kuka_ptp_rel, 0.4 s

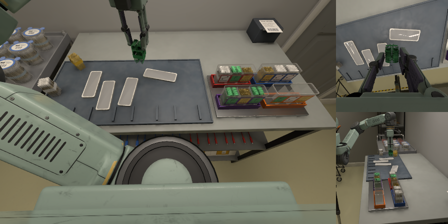R joints -73 118 66 102 57 105 -28, 632 90 187, 0 1 -100, -21 -98 -1, 38. Torso joints 571. Base. Head -1 60. Camera 223 -1 434, 50 -1 -87, -2 -100 0

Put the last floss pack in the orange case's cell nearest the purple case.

PTP_REL {A1 9.32, A2 -0.20, A3 -3.72, A4 5.51, A5 -2.51, A6 -0.24, A7 -18.63}
GRIP(35.8)
SET_torso({t1 -1.0})
